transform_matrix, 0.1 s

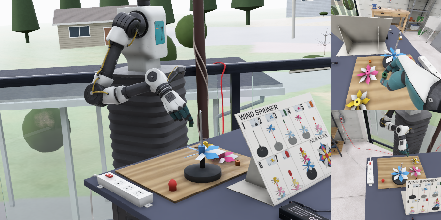R 373 -304 169, 37 34 -86, 67 -74 0, 3, tips 15 34 124, 16 61 125, 6 44 67, -9 40 59, -21 40 54. Base. Camera 1102 -1669 595, -51 83 -24, 86 51 -6
matrix: 0.642 0.670 0.371 0.373 0.579 -0.742 0.338 -0.304 0.503 -0.002 -0.865 0.169; gripper: 0.003; thumb: 0.015 0.034 0.124; index: 0.016 0.061 0.125; middle: 0.006 0.044 0.067; ring: -0.009 0.040 0.059; little: -0.021 0.040 0.054
base: 0.000 0.000 0.000

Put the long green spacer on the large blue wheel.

matrix: 0.710 0.568 0.416 0.401 0.493 -0.823 0.281 -0.333 0.502 0.005 -0.865 0.215; gripper: 0.000; thumb: 0.016 0.045 0.121; index: 0.017 0.050 0.122; middle: 0.006 0.044 0.064; ring: -0.009 0.041 0.057; little: -0.021 0.041 0.052
